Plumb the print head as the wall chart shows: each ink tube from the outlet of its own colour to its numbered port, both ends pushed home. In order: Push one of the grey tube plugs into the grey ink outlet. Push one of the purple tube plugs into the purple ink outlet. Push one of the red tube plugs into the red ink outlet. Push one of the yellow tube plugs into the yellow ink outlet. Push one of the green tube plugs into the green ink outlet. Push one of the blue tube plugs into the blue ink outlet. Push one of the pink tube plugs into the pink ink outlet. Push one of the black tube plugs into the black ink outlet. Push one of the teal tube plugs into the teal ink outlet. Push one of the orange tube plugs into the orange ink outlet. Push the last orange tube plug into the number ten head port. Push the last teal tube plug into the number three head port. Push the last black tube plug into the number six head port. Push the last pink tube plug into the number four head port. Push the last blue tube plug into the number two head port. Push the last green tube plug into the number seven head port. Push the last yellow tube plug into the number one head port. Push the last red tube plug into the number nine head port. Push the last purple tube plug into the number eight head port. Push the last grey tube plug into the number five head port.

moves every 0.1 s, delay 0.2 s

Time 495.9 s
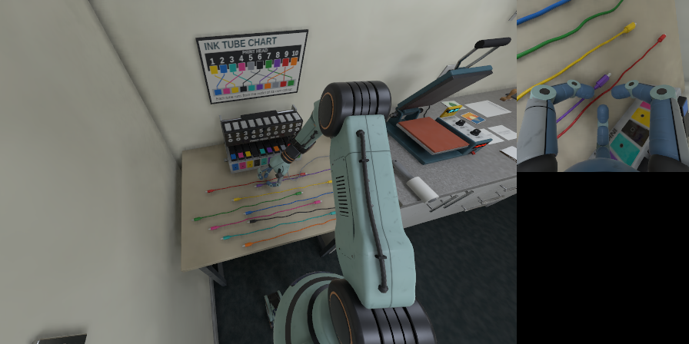C551 R509667371441579484439469573028t500478633i519511632m481511633e548550328 E486552

hold
R495504498t500501500i499499500m501499500
R490508495
R490511495
R493512496t500501500
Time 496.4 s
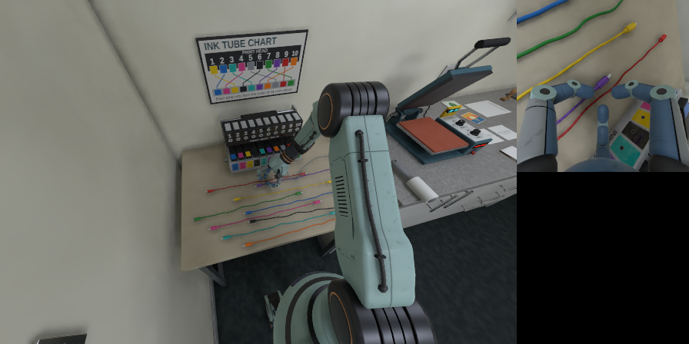C551 R506669370441579484439469573026t500479633i518510632m482511632e546550329 E486552

R496511498
R499510499
R500508500
R500505500
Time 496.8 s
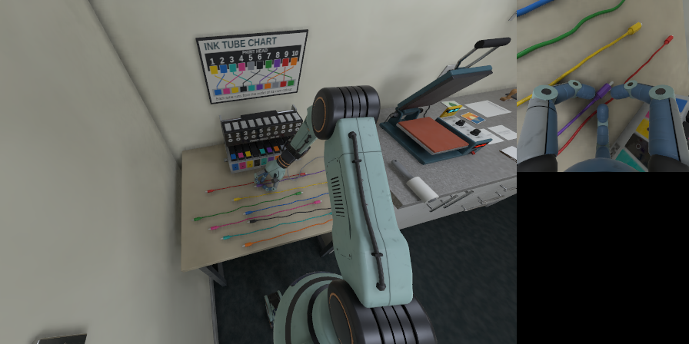C551 R505673369441579484439469573025t500479633i518510632m482511632e545553330 E486552

R500505500
hold
Rt500498501
Rm498498501
Rt500503501i496498500m502496501
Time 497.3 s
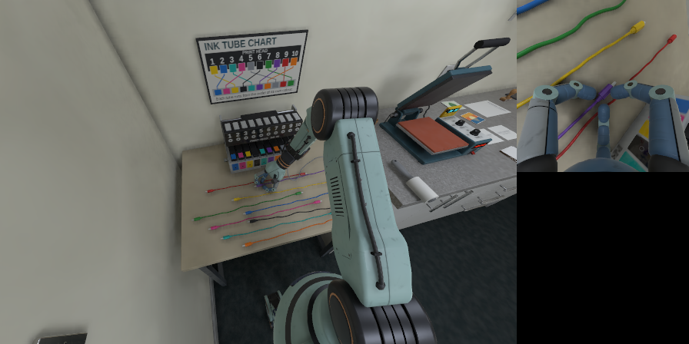C551 R505673369441579484439470574024t500481632i518510632m483512632e545554331 E486552

Rt500504501
Rm503496501
Rt500504500i496498500m503496500
Rt500504500i496498500m503496500
Ri496498500m503496500
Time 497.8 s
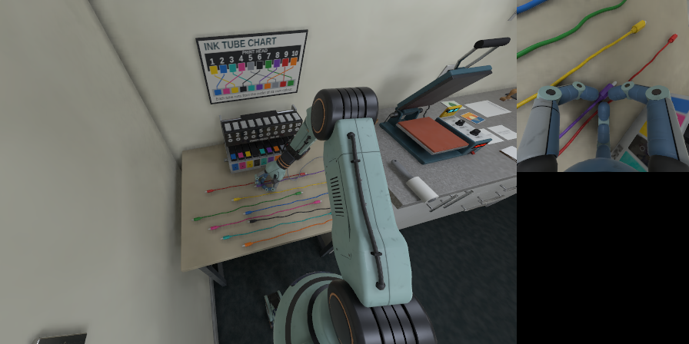C551 R505674369441579484439470573015t500485632i514508632m488509632e545554331 E486552

Rt500504501i496497500m503497501
Rt500504501i496497500m503497501
Rt500499500i499500499m499499500
Rt500504497i494497496m504496496
